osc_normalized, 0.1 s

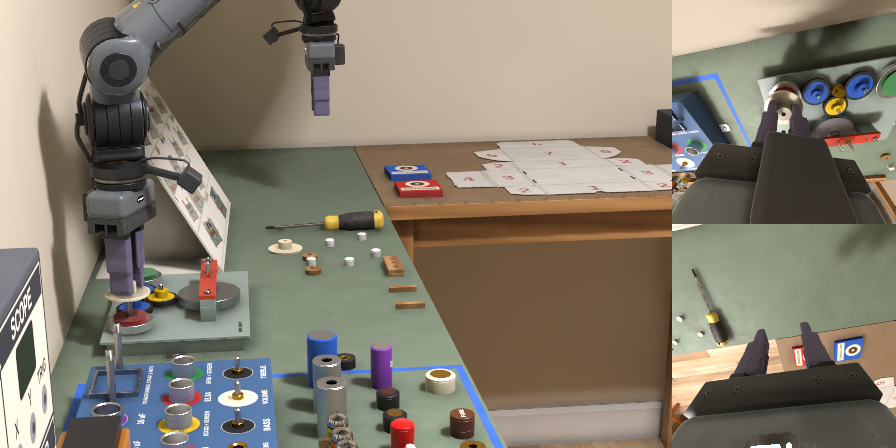R 143 -229 182, 0 0 -100, 1 -100 0, 46. L 434 468 87, 0 0 -100, -33 -94 0, 20. Base. Camera 267 1793 526, -7 -96 -27, -100 8 -2

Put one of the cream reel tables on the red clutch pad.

[0.000, 0.000, 0.000, 0.000, 0.000, 0.000, 0.03, 0.000, -0.001, -0.011, 0.000, 0.000, 0.000, 0.99, 0.000, 0.000, 0.000]
